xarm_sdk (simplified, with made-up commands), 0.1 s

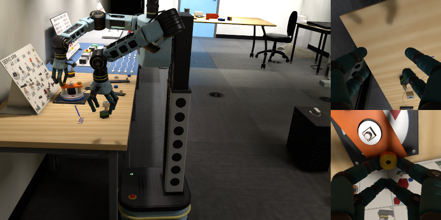R 542 -35 96, 8 -2 -100, 29 96 0, 18, tips 19 -13 130, 19 21 130, -19 5 130, -19 -5 130. L 280 438 135, -6 -17 -98, 94 -34 0, 54, tips 19 35 131, 19 -35 131, -19 -35 131, -19 35 131. Base. Camera 200 1788 674, -12 -92 -37, -99 11 6
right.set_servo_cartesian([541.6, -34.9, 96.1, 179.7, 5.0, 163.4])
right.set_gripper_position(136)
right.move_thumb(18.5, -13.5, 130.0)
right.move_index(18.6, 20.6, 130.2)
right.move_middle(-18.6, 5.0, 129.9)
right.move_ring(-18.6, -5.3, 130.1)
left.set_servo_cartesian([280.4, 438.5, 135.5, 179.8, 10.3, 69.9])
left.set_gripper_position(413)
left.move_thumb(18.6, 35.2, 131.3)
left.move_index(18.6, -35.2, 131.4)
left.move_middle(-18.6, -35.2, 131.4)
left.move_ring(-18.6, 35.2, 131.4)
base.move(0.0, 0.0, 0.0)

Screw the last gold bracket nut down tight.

right.set_servo_cartesian([540.4, -31.9, 97.7, 179.9, 4.7, 163.5])
right.set_gripper_position(167)
right.move_thumb(18.6, -16.6, 130.0)
right.move_index(18.6, 23.2, 130.2)
right.move_middle(-18.6, 8.2, 129.9)
right.move_ring(-18.6, -8.3, 130.1)
left.set_servo_cartesian([279.6, 437.6, 136.2, 179.8, 10.2, 69.9])
left.set_gripper_position(414)
left.move_thumb(18.6, 34.6, 131.5)
left.move_index(18.6, -35.3, 131.5)
left.move_middle(-18.6, -35.3, 131.5)
left.move_ring(-18.6, 35.3, 131.5)
base.move(-0.1, 0.0, 0.0)
